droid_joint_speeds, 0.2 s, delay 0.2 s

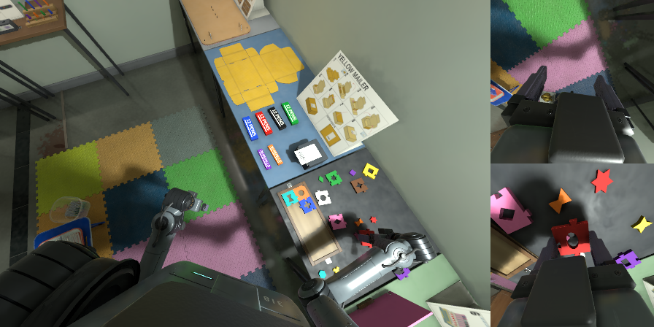R joints -3 0 45 101 14 -99 -73, 285 -534 46, 0 0 -100, 24 -97 0, 62. L joints -41 -3 3 132 -6 -90 1, 200 250 58, 0 0 -100, 0 -100 0, 94. Torso joints 489. Base. Camera 210 15 834, 30 9 -95, 29 -96 0

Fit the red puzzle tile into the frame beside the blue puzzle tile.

[-0.35, 0.11, -0.86, 0.29, 0.74, -0.05, 1.79, 0.44, 0.00, 0.00, 0.00, 0.00, 0.00, 0.00, 0.00, 0.00, 0.000, 0.000, 0.000, 0.00]
